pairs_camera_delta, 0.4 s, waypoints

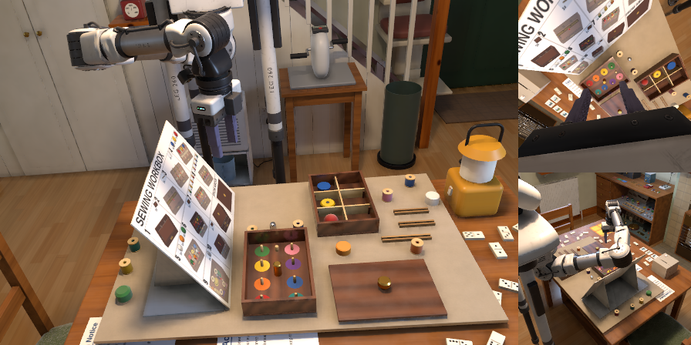R -70 -59 888, 10 83 56, 44 -54 72, 52. Base. Camera 789, -9 -82 -56

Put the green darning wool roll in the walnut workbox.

position x=-140 y=+42 z=-38 rotation rx=-0.4 ry=-5.4 rz=-3.1 | base forward=+0 left=+0 turn_left=+0.0
